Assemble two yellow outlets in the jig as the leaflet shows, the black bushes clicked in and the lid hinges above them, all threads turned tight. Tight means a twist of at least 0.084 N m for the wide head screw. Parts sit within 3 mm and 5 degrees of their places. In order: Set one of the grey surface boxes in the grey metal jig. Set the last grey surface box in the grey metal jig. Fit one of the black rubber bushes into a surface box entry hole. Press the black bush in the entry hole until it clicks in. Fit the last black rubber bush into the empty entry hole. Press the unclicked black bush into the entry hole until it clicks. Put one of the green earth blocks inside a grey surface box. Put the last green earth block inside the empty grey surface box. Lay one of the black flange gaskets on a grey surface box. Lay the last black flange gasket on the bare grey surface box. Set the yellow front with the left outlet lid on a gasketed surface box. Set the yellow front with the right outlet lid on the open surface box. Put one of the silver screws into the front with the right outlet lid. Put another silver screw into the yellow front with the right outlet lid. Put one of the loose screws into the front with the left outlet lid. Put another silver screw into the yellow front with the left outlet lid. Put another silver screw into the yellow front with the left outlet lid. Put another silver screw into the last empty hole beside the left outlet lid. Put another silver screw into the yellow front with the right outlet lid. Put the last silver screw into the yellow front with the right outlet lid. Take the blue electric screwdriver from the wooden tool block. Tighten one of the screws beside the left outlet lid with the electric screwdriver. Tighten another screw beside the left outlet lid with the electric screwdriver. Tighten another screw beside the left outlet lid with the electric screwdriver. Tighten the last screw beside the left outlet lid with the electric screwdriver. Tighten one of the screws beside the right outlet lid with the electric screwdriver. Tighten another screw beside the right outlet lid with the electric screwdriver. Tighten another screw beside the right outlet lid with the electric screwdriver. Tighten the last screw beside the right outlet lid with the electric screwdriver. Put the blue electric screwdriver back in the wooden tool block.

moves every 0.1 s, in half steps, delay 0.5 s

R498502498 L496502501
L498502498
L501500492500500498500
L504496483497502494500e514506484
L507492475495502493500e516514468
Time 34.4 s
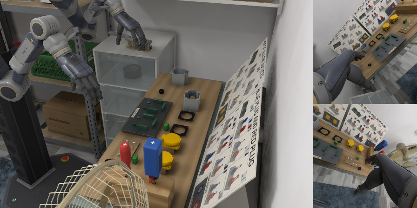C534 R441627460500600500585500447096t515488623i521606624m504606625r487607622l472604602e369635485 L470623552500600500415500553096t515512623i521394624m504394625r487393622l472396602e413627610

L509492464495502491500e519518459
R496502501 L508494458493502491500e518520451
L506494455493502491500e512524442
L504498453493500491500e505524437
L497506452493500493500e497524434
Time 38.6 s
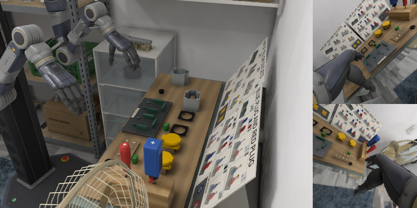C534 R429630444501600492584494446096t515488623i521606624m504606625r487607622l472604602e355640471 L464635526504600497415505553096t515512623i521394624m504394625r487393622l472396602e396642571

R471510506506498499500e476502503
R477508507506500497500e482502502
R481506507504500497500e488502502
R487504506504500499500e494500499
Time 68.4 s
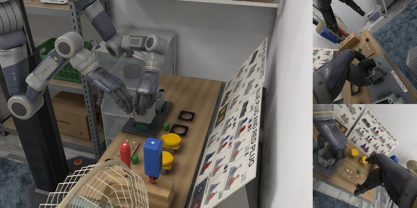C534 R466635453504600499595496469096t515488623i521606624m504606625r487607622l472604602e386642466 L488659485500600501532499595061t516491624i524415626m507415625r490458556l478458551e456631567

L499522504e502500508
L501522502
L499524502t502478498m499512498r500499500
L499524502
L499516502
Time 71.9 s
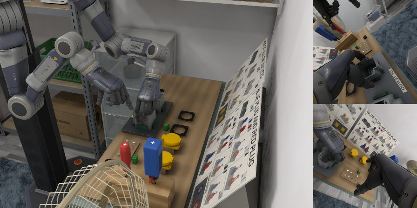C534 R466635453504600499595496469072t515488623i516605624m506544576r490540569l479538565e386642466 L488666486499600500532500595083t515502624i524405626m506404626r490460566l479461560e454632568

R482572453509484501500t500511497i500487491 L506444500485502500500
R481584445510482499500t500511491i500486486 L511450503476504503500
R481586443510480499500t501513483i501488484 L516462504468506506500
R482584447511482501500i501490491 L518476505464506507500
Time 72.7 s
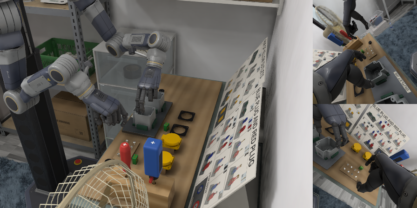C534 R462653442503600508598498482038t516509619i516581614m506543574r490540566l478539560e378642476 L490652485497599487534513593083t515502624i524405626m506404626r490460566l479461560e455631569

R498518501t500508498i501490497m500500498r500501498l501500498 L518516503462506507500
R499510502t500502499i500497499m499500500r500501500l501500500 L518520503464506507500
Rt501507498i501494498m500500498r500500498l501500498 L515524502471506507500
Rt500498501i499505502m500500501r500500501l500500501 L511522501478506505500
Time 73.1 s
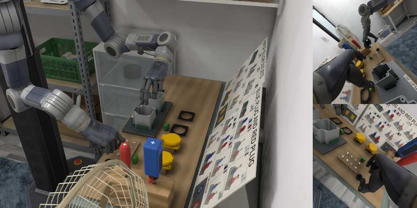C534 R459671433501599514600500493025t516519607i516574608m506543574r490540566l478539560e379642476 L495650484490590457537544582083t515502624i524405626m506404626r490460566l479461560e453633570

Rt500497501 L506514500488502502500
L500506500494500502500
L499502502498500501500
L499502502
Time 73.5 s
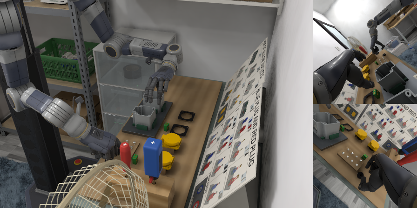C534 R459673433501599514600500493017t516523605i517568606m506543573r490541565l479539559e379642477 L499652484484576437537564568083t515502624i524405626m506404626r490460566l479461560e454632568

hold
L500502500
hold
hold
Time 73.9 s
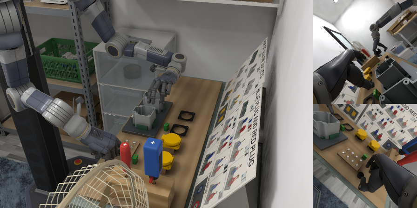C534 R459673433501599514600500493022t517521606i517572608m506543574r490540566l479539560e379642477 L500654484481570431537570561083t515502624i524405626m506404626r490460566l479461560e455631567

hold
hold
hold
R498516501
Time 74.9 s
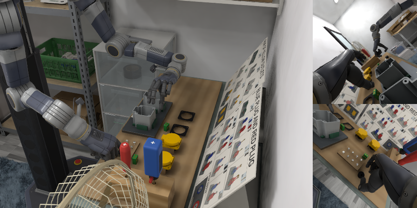C534 R459676433501599514600500493022t517521606i517572608m506543574r490540566l479539560e378642477 L500655484481570431537570561083t515502624i524405626m506404626r490460566l479461560e455631567

R498520501
R498512501
R498508501
hold
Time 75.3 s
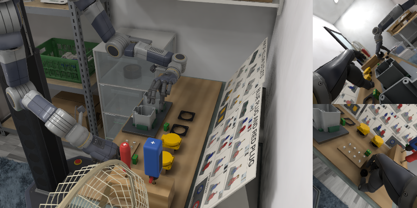C534 R459683432501599514600500493022t517521606i517572608m506543574r490540566l479539560e378642478 L500655484481570431537570561083t515502624i524405626m506404626r490460566l479461560e455631567

Rt500500501
hold
hold
R498492501i500501500
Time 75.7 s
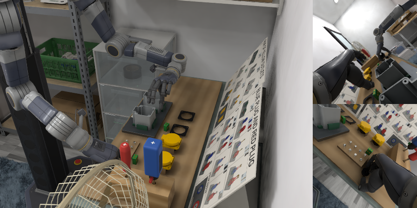C534 R459685432501599514600500493022t517521606i517572607m506543574r490540566l479539560e378642478 L500655484481570431537570561083t515502624i524405626m506404626r490460566l479461560e455631567

R498480501
R498484501
R498494501
hold
Ri500499500
hold
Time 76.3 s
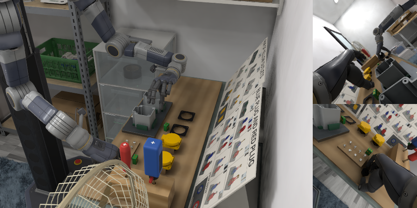C534 R459683432501599514600500493022t517521607i517573608m506543574r490540566l479539560e378642478 L500655484481570431537570561083t515502624i524405626m506404626r490460566l479461560e456631567

hold
Rt501509499i501492500
Rt501512499i502488500
Ri501489500
Rt500504501i499500500
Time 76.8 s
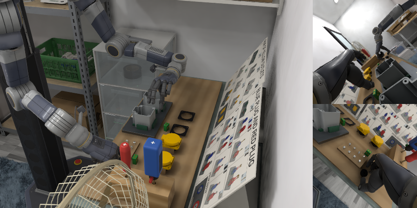C534 R459682432501599514600500493022t517521607i517572607m506543574r490540566l479539560e378642478 L500655484481570431537570561083t515502624i524405626m506404626r490460566l479461560e455631567

Rt499494499i500501499l500500499
Rm500500499r500500499
Rt500496499i501497499
Ri500497500r500500499
Rt501506500i500495500m500500501r500500501l501500501
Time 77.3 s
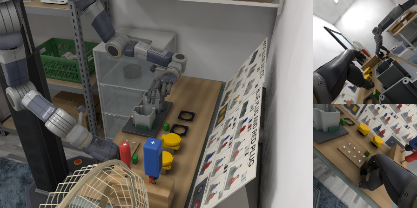C534 R459682432501599514600500493009t517529607i518564608m506543574r490540566l479539560e378642478 L500655484481570431537570561083t515502624i524405626m506404626r490460566l479461560e455631567

Ri499500500
Rt499500500m500501500r500500501l501500500
Rt500499500m500500499r500500499l500500499
Rt500499500i500498500
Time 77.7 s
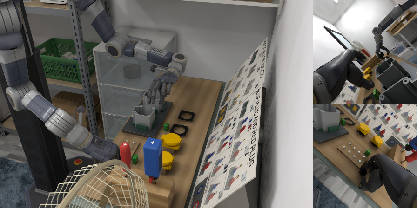C534 R459682432501599514600500493014t517525606i518564607m506543573r490540565l478539559e378642478 L500655484481570431537570561083t515502624i524405626m506404626r490460566l479461560e455631567

Rl500500499
Rt500503500i500497500m500500501r500500501l500500501
Rt500501500i500500499
Rr500500499l501500500
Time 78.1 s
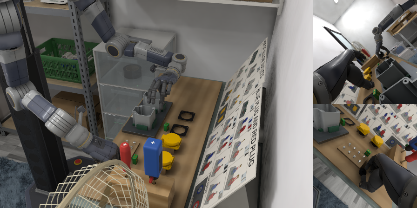C534 R459682432501599514600500493011t517528606i518563608m506544573r490540566l479539559e378642478 L500655484481570431537570561083t515502624i524405626m506404626r490460566l479461560e455631567

R498488501m500500499r500500499l500500499
R498464501t500501499i500498500
R499442504498498501500
R499430511496494499500r500500499
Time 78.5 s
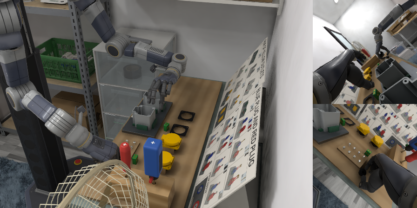C534 R459682432501599514600500493010t517527607i518562608m506543573r490540566l479539559e378642478 L500655484481570431537570561083t515502624i524405626m506404626r490460566l479461560e455631567

R500438521488490495500t500501500
R502464533479482492500
R502486541474478491500
R503498543472476492500
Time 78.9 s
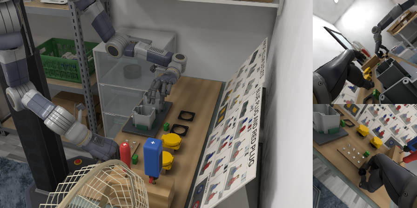C534 R459676432501599514600500494010t517528606i518562608m506543573r490540565l478539559e379642477 L500655484481570431537570561083t515502624i524405626m506404626r490460566l479461560e455631567

R503502543472476490500
R501502544474476489500
R500502542474476489500
R500504542472476490500e466484533
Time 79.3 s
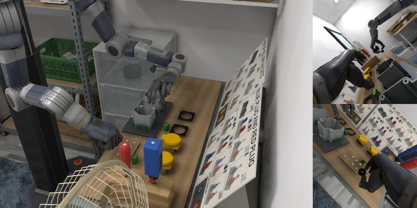C534 R460665438505600499600495506009t517528607i518562608m506543572r490540564l478539558e375641480 L500655484481570431537570561083t515502624i524405626m506404626r490460566l479461560e455631567

R500504542472478490500
R500504542472478490500
R500504542472476492500
R500504542474476491500
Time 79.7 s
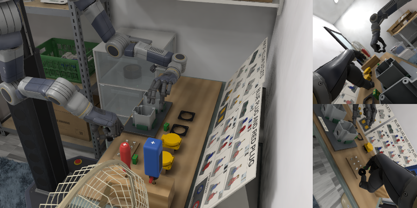C534 R461665446513598482597491524009t517528607i518562608m506543572r490540564l478539558e367639487 L500655484481570431537570561083t515502624i524405626m506404626r490460566l479461560e455631567

R502504541474478489500
R502504539472478490500
R500504540472476490500
R500506540472476490500
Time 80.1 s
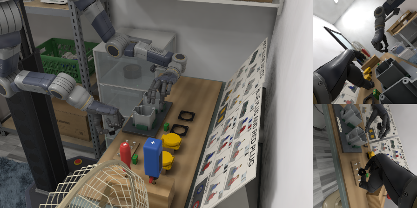C534 R462665455525590465590492543009t517528607i518562608m506543572r490540564l478539558e359634493 L500655484481570431537570561083t515502624i524405626m506404626r490460566l479461560e456631567

R500506540472476490500
R500506540474476489500
R499506538474476489500
R499508538476476489500
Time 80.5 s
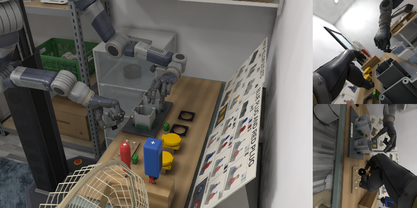C534 R463665464540577451579498561009t517528607i518562608m506543572r490540564l478539558e350630494 L500655484481570431537570561083t515502624i524405626m506404626r490460566l479461560e456631567

R499510538477476486500
R499512538478476482500
R499514538479476479500
R500516535483476478500
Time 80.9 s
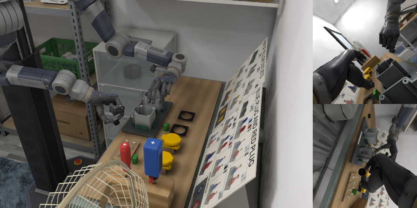C534 R464665473555562445566506574009t517528607i518562608m506543572r490540564l478539558e344628491 L500655484481570431537570561083t515502624i524405626m506404626r490460566l479461560e456631567

R500516534485474477500
R500516534485474477500
R506520532487476477500
R515524527487478479500
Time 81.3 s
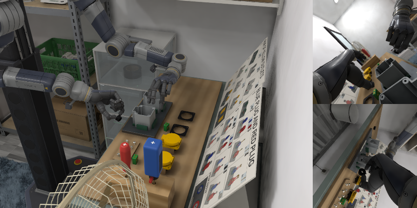C534 R465666480570547447554512583009t517528607i518562608m506543572r490540564l478539558e339627483 L500655484481570431537570561083t515502624i524405626m506404626r490460566l479461560e456631567

R522520516491484484500
R524516503496492493500
R520512496
R510508497
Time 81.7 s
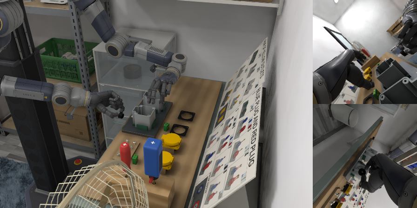C534 R466669489588525459538515591009t517528607i518562608m506543572r490540564l478539558e341629467 L500655484481570431537570561083t515502624i524405626m506404626r490460566l479461560e456631567

R504504499
R500504500
hold
hold
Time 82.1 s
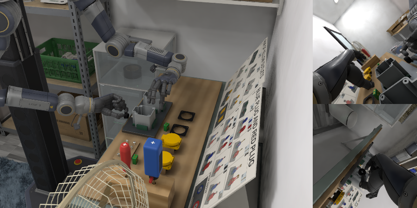C534 R471672491592517465532516593009t517528607i518562608m506543572r490540564l478539558e348632461 L500655484481570431537570561083t515502624i524405626m506404626r490460566l479461560e456631567

hold
hold
hold
hold
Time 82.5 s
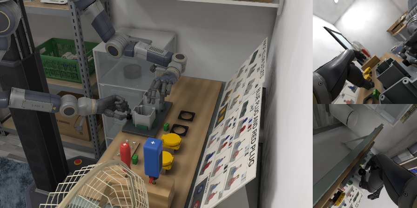C534 R472673491592517465532516593009t517528607i518562608m506543572r490540564l478539558e348633461 L500655484481570431537570561083t515502624i524405626m506404626r490460566l479461560e456631567

R504500501499498498500
R509500501498498494500
R509500501
R509500501499500496500
hold
R501500502499500498500
hold
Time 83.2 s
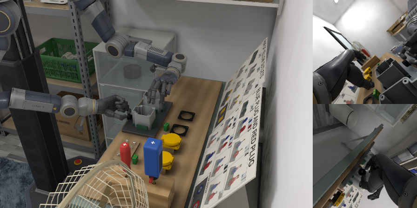C534 R474673491593515466532516594009t517528607i518562608m506543572r490540564l478539558e349633460 L500655484481570431537570561083t515502624i524405626m506404626r490460566l479461560e456631567

R500502500
hold
hold
hold
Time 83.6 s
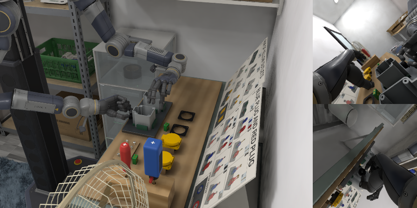C534 R475672491593513466532516593009t517528607i518562608m506543572r490540564l478539558e350634461 L500655484481570431537570561083t515502624i524405626m506404626r490460566l479461560e456631567

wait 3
R498502499500498500500
R499500498
hold
R500502500
R502502499
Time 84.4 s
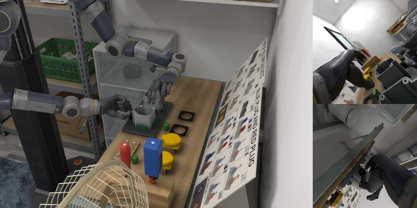C534 R475672491593513466532516593010t517528607i518563608m506543572r490540564l478539558e351634461 L500655484481570431537570561083t515502624i524405626m506404626r490460566l479461560e456631567

R506502498
R508502498
R508502498
R508500498
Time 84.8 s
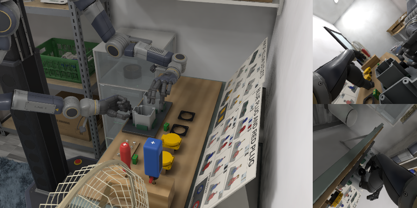C534 R475672491593513467531516594010t517528607i518563608m506543572r490540564l478539558e351634459 L500655484481570431537570561083t515502624i524405626m506404626r490460566l479461560e456631567

R508500498
hold
R500502500
hold
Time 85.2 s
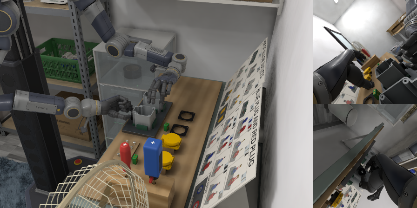C534 R477672490593513467531516594010t517528607i518563608m506543572r490540564l478539558e353635459 L500655484481570431537570561083t515502624i524405626m506404626r490460566l479461560e456631567

R500502500
hold
hold
hold
